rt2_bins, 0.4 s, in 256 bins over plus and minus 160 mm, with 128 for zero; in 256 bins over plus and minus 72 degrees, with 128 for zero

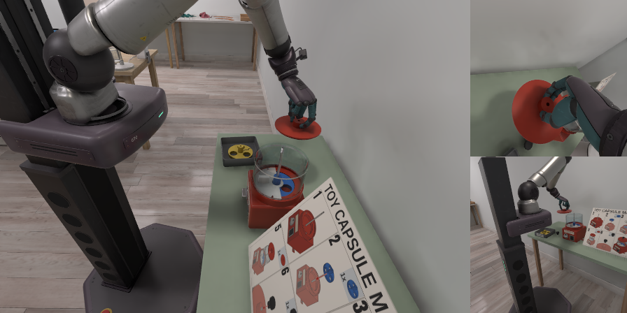R 522 275 947, 0 0 -100, 80 -60 0, 26, tips 15 26 124, 24 67 125, 6 67 125, -11 43 56, -22 42 51. Base. Camera 454 -388 1293, -15 77 -61, 98 22 3

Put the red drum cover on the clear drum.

0 115 67 168 128 128 134 225 128 128 128 128 128 128 128 128 128 128 128 128 128 128 128 128 128 128
